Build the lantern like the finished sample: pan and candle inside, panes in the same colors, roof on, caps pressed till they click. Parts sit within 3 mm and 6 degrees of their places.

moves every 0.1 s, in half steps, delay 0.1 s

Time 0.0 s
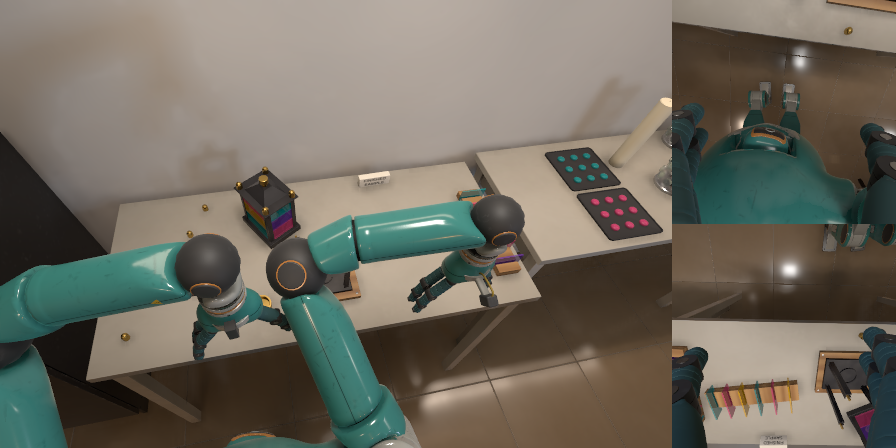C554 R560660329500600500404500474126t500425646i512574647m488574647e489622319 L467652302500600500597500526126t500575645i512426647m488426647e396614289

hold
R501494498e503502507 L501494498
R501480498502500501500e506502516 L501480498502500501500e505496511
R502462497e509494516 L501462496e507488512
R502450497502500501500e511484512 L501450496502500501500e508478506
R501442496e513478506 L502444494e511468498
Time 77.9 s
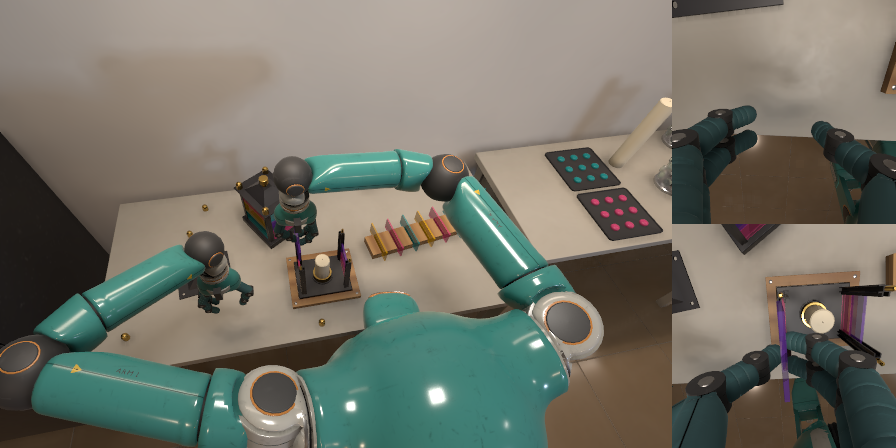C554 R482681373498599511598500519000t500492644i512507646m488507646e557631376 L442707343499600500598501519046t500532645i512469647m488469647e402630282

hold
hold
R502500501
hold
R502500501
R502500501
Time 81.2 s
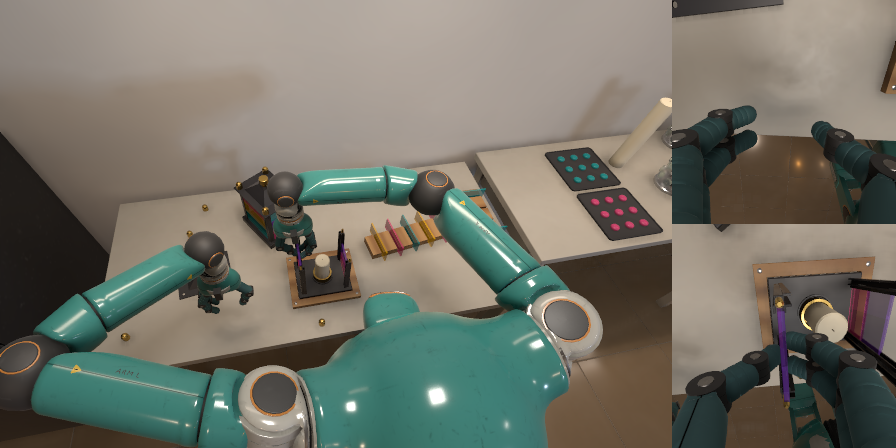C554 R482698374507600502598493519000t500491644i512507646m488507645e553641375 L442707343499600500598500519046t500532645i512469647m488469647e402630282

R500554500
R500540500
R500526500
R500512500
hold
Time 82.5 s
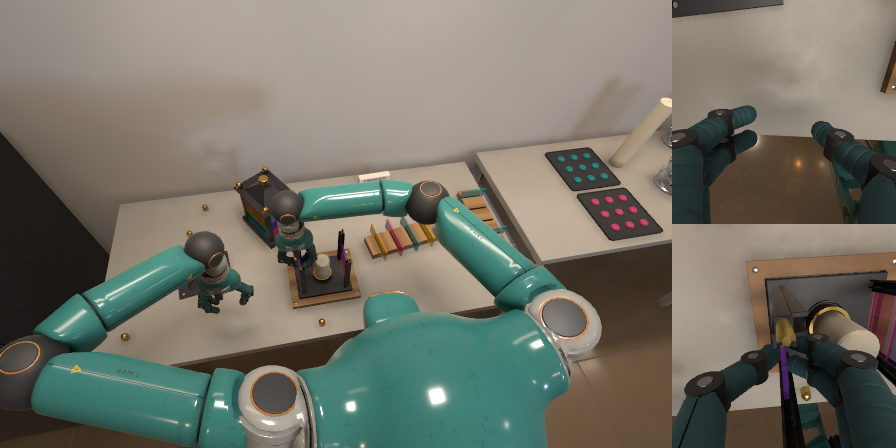C554 R482711374507600502598493519002t500489645i512509647m488509646e553648375 L442707343499600500598500519046t500532645i512469647m488469647e402630282

Rt500497499i500504499m500504499
Ri500503500m500503500
Rt500498501i500504501m500503501
Rt500498501m500503501
Rt500498501
R500488500i500502500
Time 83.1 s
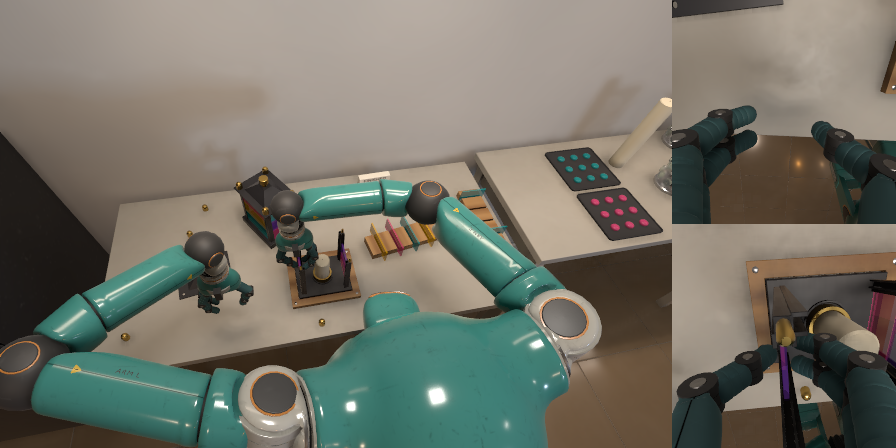C554 R482711374507600502598493519011t500485645i512514646m488513646e553648375 L442707343499600500598500519046t500532645i512469647m488469647e402630282

R500468500
R500442500
R500418500t500499500
R512406503500504500500
R532410507500510500500
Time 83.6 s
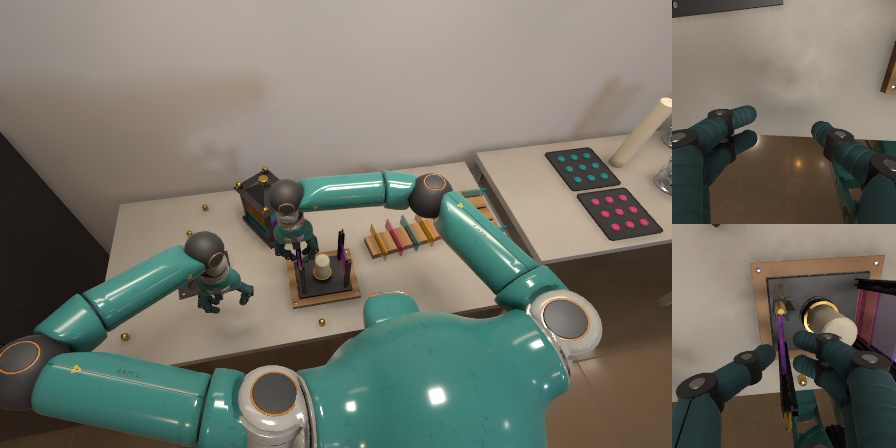C554 R482700374506600502598493519014t500484645i512516646m488515646e553641375 L442707343500600500598500519046t500532645i512469647m488469647e402630282

R558438510500516500500
R584478515500524500500
R599508518500530500500
R603518518500530500500
R604520517500530500500
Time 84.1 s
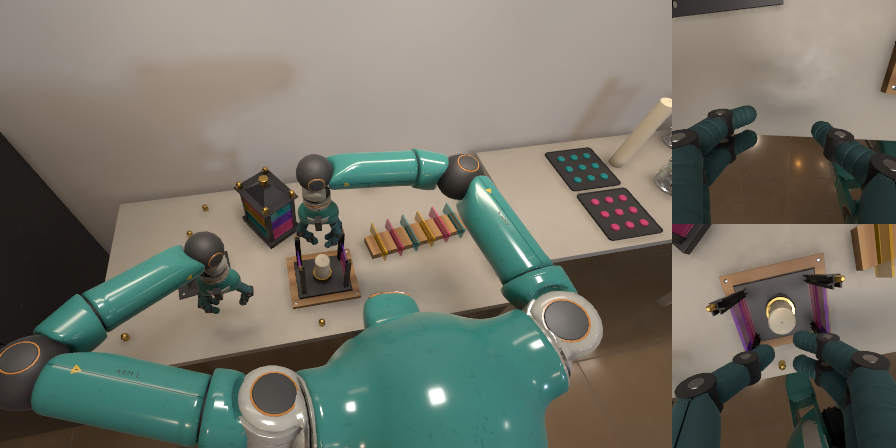C554 R499687377506600501600494501015t500483645i512516646m488515646e570635382 L442707343500600500598500519046t500532645i512469647m488469647e402630282

R603522515500530500500
R602522517500530500500
R602522517498530499500
R602520517498530499500
R600520519500530500500
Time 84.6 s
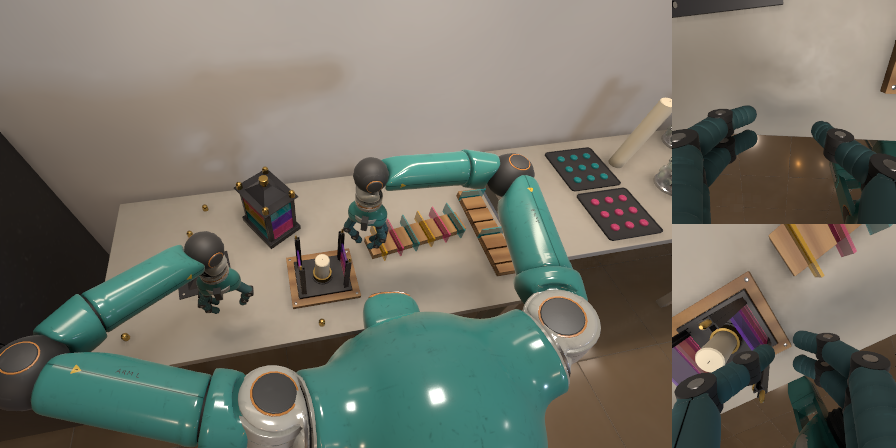C554 R527693381505600500596495473015t500483645i512516646m488515646e599638386 L442707343500600500598500519046t500532645i512469647m488469647e402630282

R602522520502530501500
R601522522500530500500
R600522526500530500500
R599522528500530500500
R600522530500530500500
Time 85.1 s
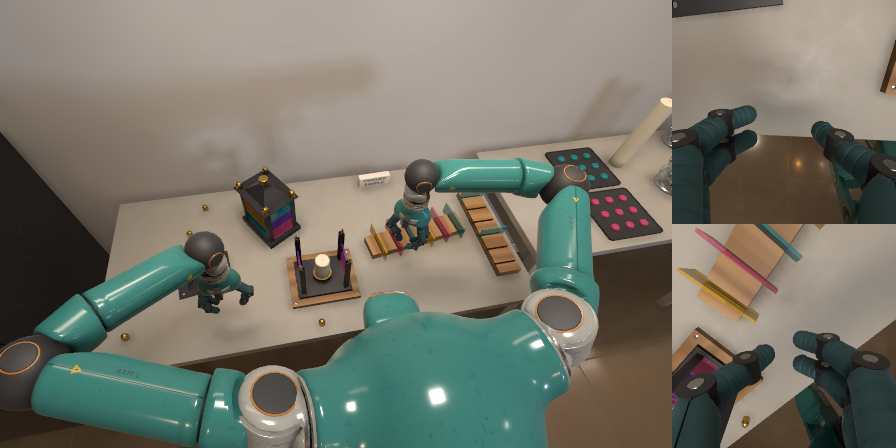C554 R554699387504600499585497447015t500483645i512516646m488515646e627640380 L442707343500600500598500519046t500532645i512469647m488469647e402630282

R599520532502530501500
R597520535502530501500
R595522537500530500500
R596522540500530500500
R596522540502530501500
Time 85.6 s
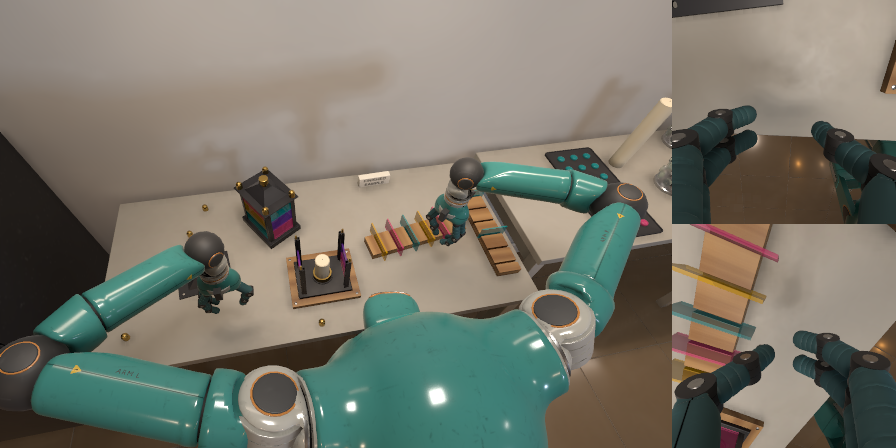C554 R581705395502600499567498426015t500483645i512516646m488515646e648639367 L442707343500600500598500519046t500532645i512469647m488469647e402630282

R595520541502530501500
R596520540502530501500
R596522540500530500500
R596522540501530498500
R593520540503530499500e514488478
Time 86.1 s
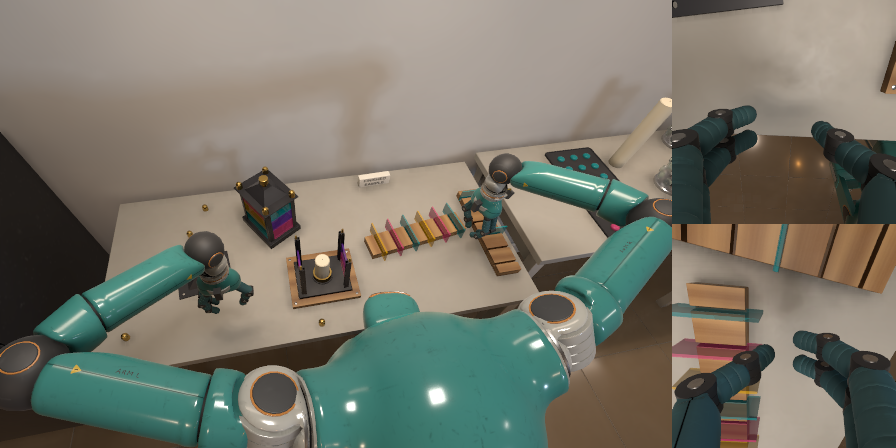C554 R607711406501600499543499410015t500483645i512516646m488515646e659636355 L442707343500600500598500519046t500532645i512469647m488469647e402630282

R590520538502528501500
R577516532502524501500
R558514522500518500500
R533506515501512498500
R513502506
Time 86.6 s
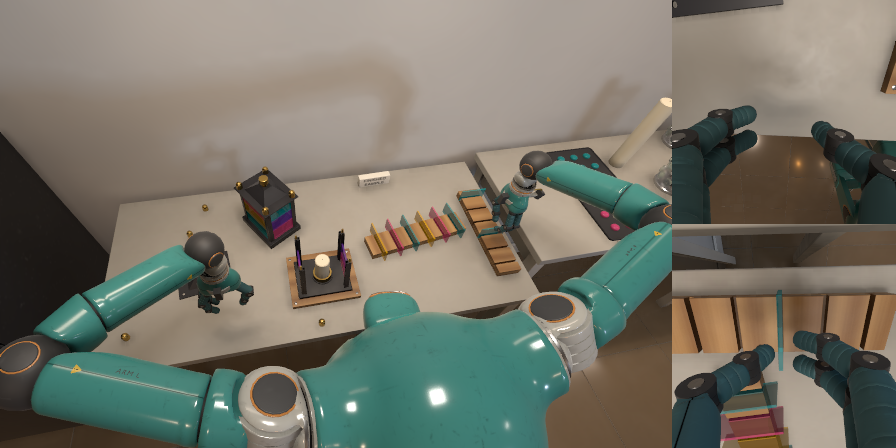C554 R629715415500600499521499402015t500483645i512516646m488515646e662635351 L442707343500600500598500519046t500532645i512469647m488469647e402630282

R502502501
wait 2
R500500500
hold
R498500499
hold
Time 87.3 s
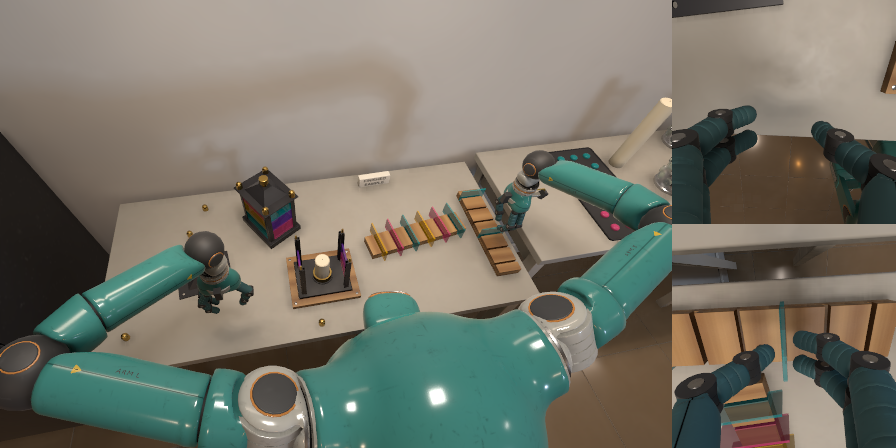C554 R630716415501600500519500402015t500483645i512516646m488515646e662636351 L442707343499600500598500519046t500532645i512469647m488469647e402630282

hold
hold
R498518499
R497536501501502503500
R498542499
R500534500500500500500
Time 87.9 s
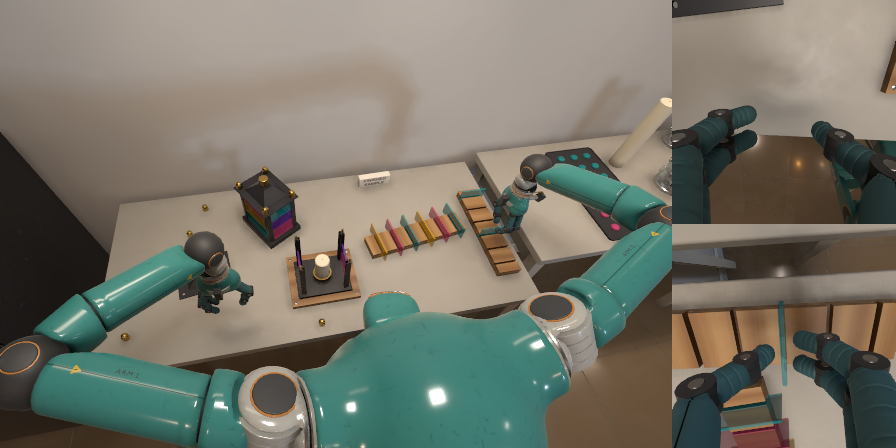C554 R630720415500600500518500402015t500483645i512516646m488515646e661637352 L442707343500600500598500519046t500532645i512469647m488469647e402630282

R498522499
hold
hold
hold
R502500501t500504500i500495500m500496500
hold
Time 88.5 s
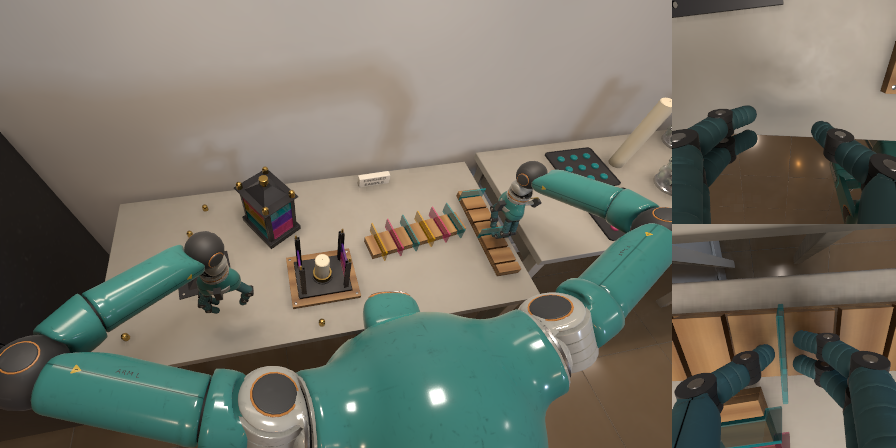C554 R629724415500600500518500402014t500483645i512516646m488515646e661639353 L442707343499600500598500519046t500532645i512469647m488469647e402630282

R502498501t500504500i500495500m500496500
R502498501t500504500i500495500m500496500
Rt500504500i500495500m500496500
Rt500504500i500495500m500496500
Rt500499500i500499500m500495500
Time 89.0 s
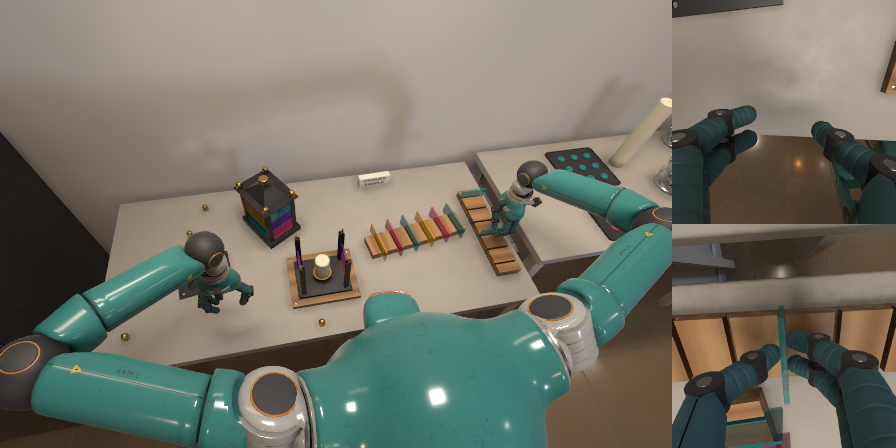C554 R630724415500600500519500402003t500489645i512509647m488509647e661639353 L442707343499600500598500519046t500532645i512469647m488469647e402630282

R500496500t500506497i500495497m500496498
R500480500500498500500t500517491i500487493m500488494
R496460499502494501500t500527484i500480489m500482489
R477446494503484499500t500528483i500479489m500480489
R455446485501474498500m500480489
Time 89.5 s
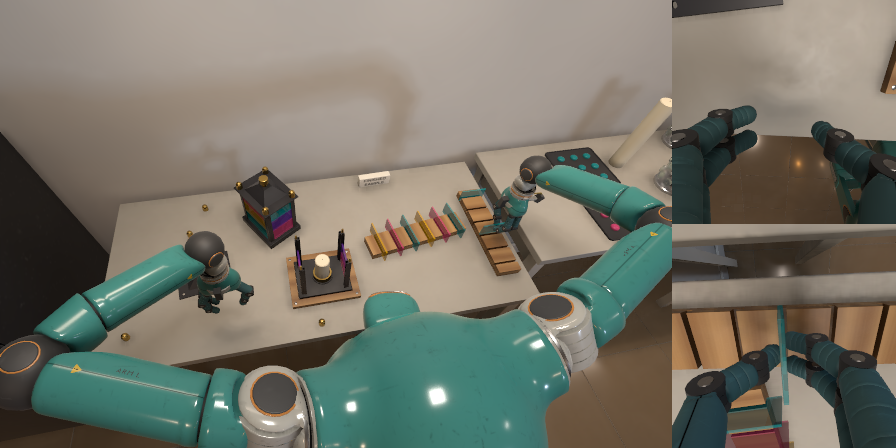C554 R629718415500600501522501402000t500491644i512507646m488507646e662637352 L442707343499600500598501519046t500532645i512469647m488469647e402630282

R428454478501466498500t500526484i500478489
R408466472501462498500
R400472470503462499500
R398472469503464499500
R398472469501464498500
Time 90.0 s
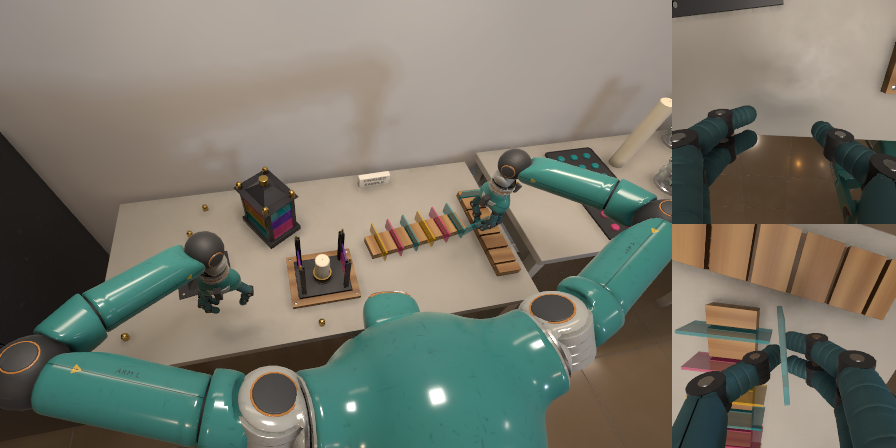C554 R607708409501600503552502414000t500491644i512507646m488507646e659635354 L442707343499600500598501519046t500532645i512469647m488469647e402630282

R400472470501462498500e462502542
R400472470503462499500
R400472470503462499500
R400472470501462498500
R400472470501464498500
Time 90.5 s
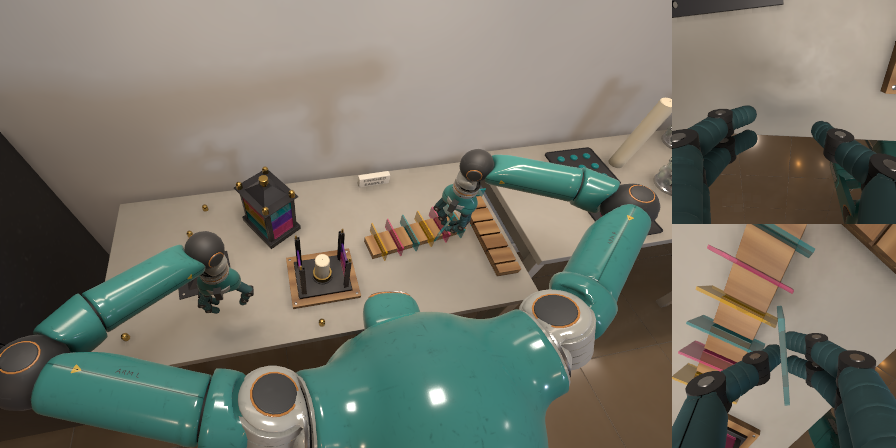C554 R580700401501600506578503437000t500491644i512507646m488507646e649637365 L442707343499600500598501519046t500532645i512469647m488469647e402630282

R400472470502464501500
R400472470502464501500
R400470470503462499500e417494546
R400470470503462499500e410490541
R400472470501464498500e407490534
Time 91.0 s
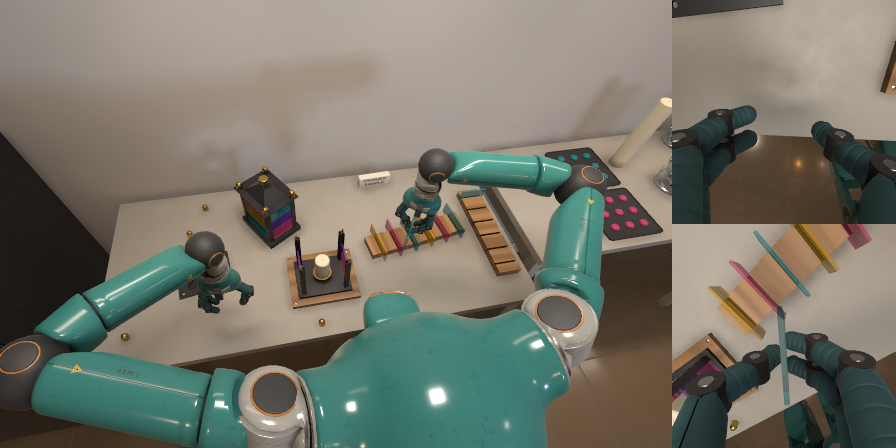C554 R553692393500600508595503468000t500491644i512507646m488507646e630638378 L443707343499600500598501519046t500532645i512469647m488469647e402630282

R400470470503464499500
R401472468503462499500
R403474469503462499500
R403472472503464499500
R411474475503468499500
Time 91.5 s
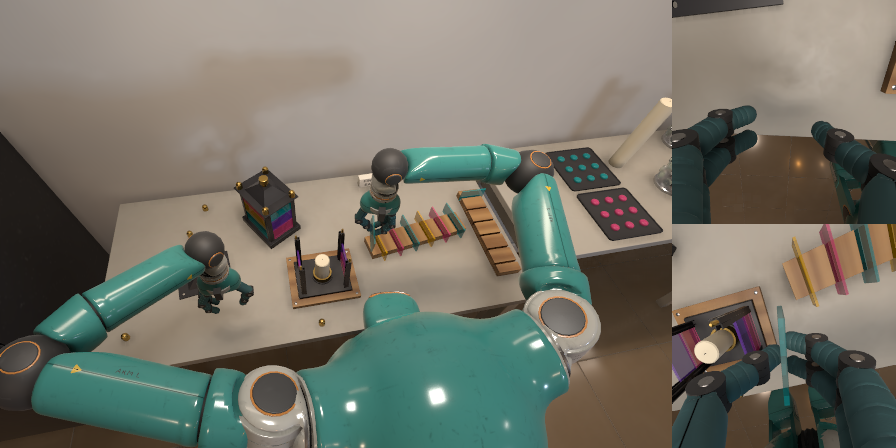C554 R526685385498599510600501502000t500491644i512507646m488507646e604635386 L442707343499600500598501519046t500532645i512469647m488469647e402630282

R431480478502474501500
R452488485502482501500
R476492493
R494498498500498500500
R500500500
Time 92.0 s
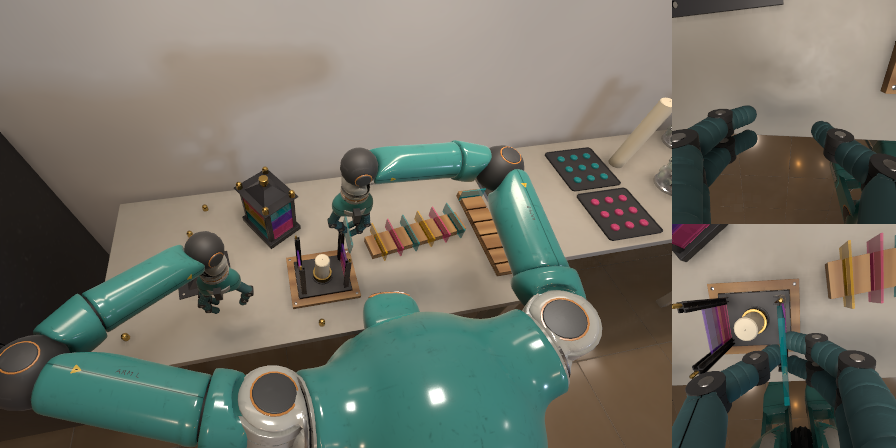C554 R512681381497599511598501519000t500491644i512507646m488507646e588632386 L442707343499600500598501519046t500532645i512469647m488469647e402630282

hold
R500502500
R498514499502502494500
R497526501502502487500
R497528501501502488500
R498524499
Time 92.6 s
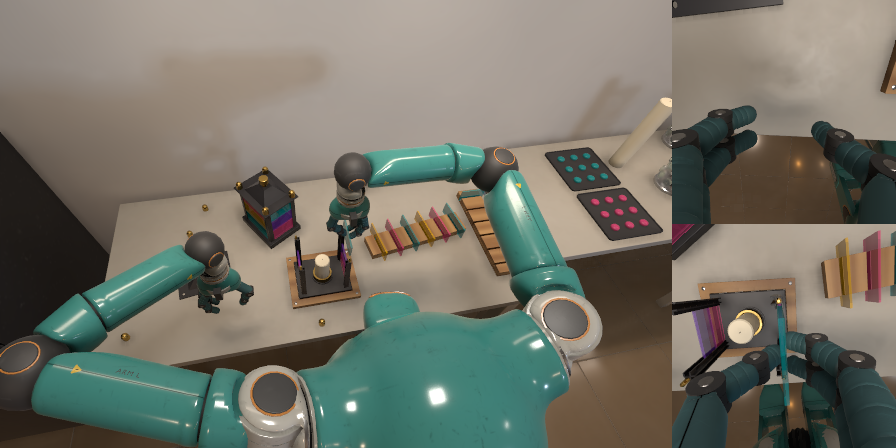C554 R512684381503599512598495518000t500491644i512507646m488507646e585633385 L442707343499600500598501519046t500532645i512469647m488469647e402630282

R501518498
R501514498
R501510498
R501508498
R500506500497500498500
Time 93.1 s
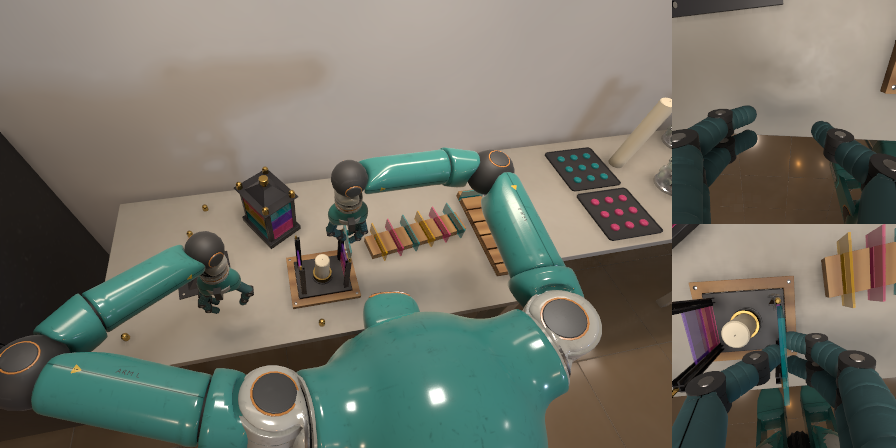C554 R512688381504599512598494518000t500491644i512507646m488507646e584635386 L442707343499600500598500519046t500532645i512469647m488469647e402630282

R499506502494500498500
R499508502491500499500
R499508504489500498500
R499510504489500498500
R499510504491500499500
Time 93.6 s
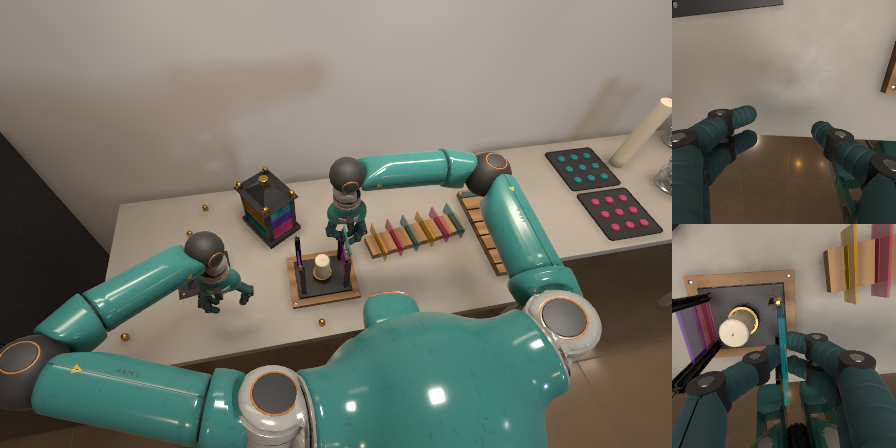C554 R512690381506600504598493518000t500491644i512507646m488507646e583637386 L442707343499600500598501519046t500532645i512469647m488469647e402630282

R501508503
hold
hold
hold
R499512502
R499526502
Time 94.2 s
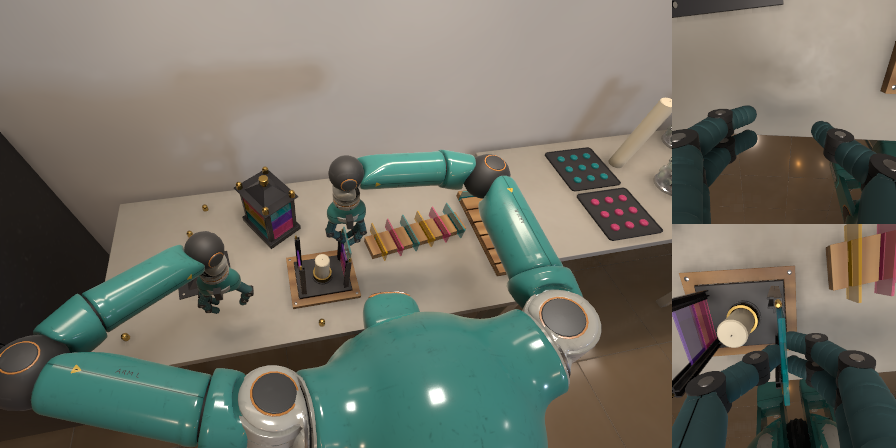C554 R512692381506600502598494519000t500491644i512507646m488507646e583638386 L442707343499600500598500519046t500532645i512469647m488469647e402630282

R500534500
R501530498
R501524498
R502518501
hold
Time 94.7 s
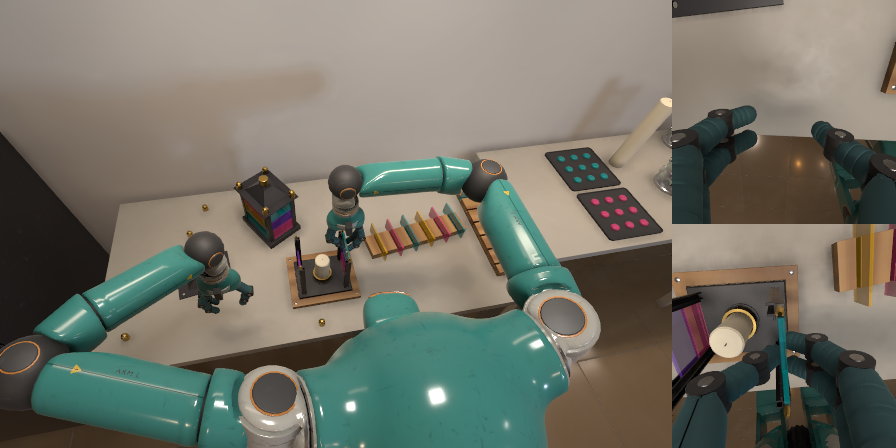C554 R512699381506600502598494519000t500491644i512507646m488507646e583642386 L442707343500600500598500519046t500532645i512469647m488469647e402630282

hold
hold
Rt500514493i500488494m500489495
Rt500501500i500499500m500499500
Rt500499500i500501500m500501500
Rt500498500i500503500m500503500
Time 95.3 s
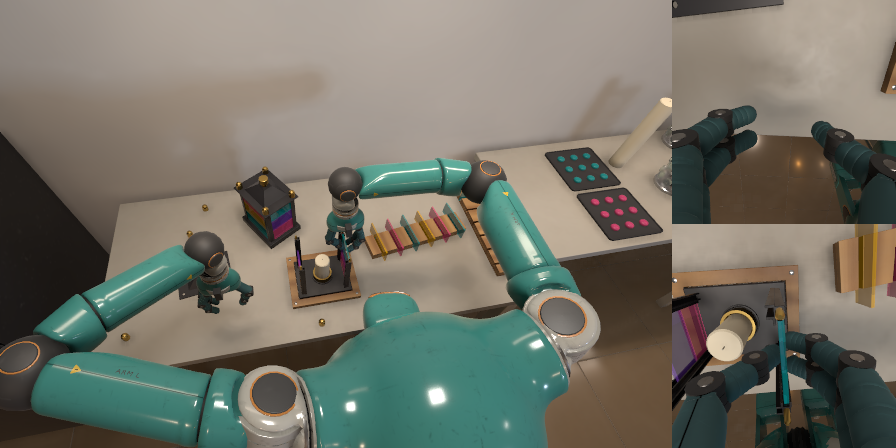C554 R512700382506600502598494519000t500490645i512507646m488507646e583643386 L442707343500600500598500519046t500532645i512469647m488469647e402630282

Rt500497499i500504499m500504499
Rt500496500i500507500m500505500
Rt500495500m500505500
Rt500497501m500504501
hold
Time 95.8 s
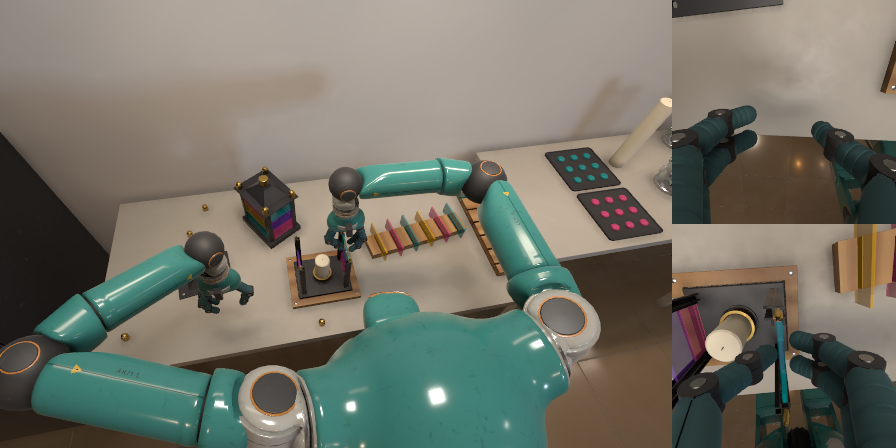C554 R512700382506600502598494519011t500485645i512514646m488513646e584643386 L442707343499600500598500519046t500532645i512469647m488469647e402630282

hold
R498488499
R498468499
R510458507500508500500
R532462521500522500500
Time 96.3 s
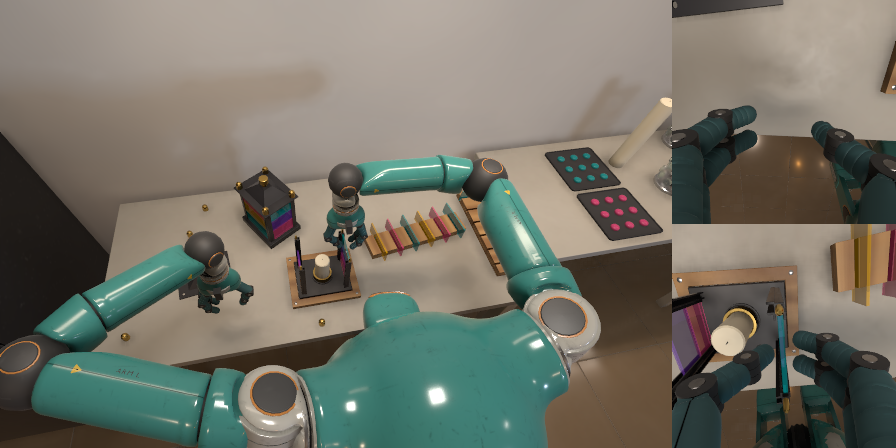C554 R512696382506600502598494518015t500483646i512515647m488515646e583641386 L442707343500600500598500519046t500532645i512469647m488469647e402630282

R555480537500530500500
R573502549500534500500
R583516555500534500500
R587520558502534501500
R585520556502534501500
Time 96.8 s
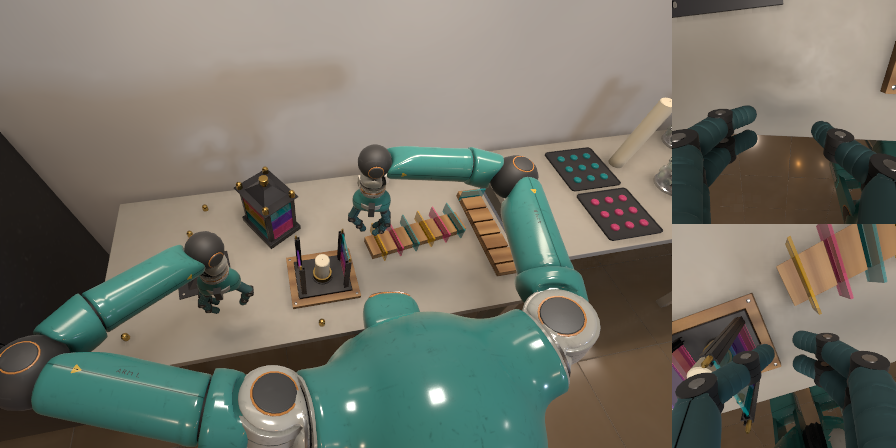C554 R530694393506600500599494489015t500483646i512515647m488515646e599640387 L442707343500600500598500519046t500532645i512469647m488469647e402630282

R585522556502534501500
R585520556502534501500
R587520558500534500500
R587520558500534500500
R585520556502534501500
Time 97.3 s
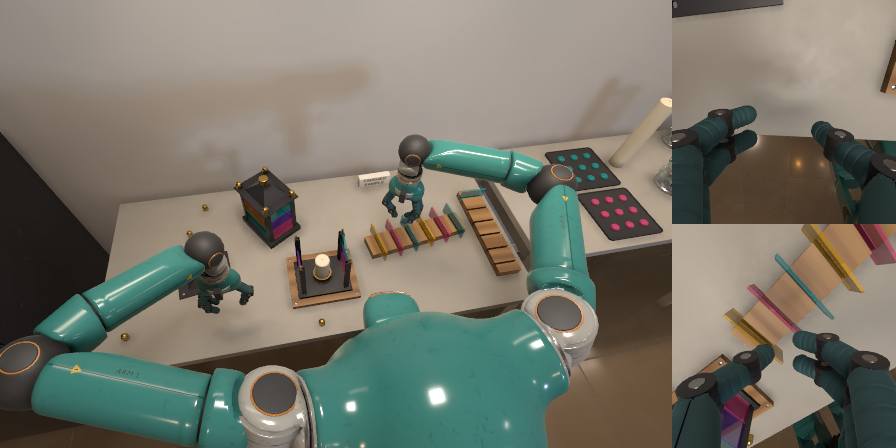C554 R553700408504600499591496458015t500483646i512515647m488515646e619642383 L442707343500600500598500519046t500532645i512469647m488469647e402630282

R584520558502534501500
R587520558502534501500
R587520558502534501500
R585520556502534501500e533498483
R584520558502534501500
